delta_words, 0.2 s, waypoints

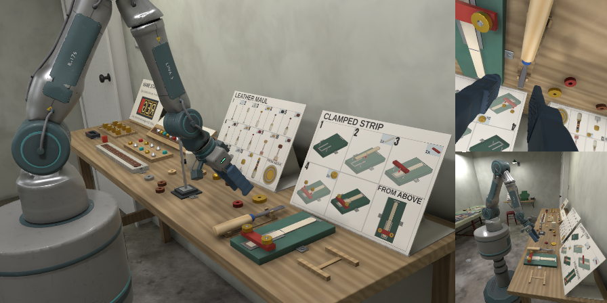R -19 489 1231, 48 83 30, -54 0 84, 46. Camera 1434, -3 30 95, 100 9 0

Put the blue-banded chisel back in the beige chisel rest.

done
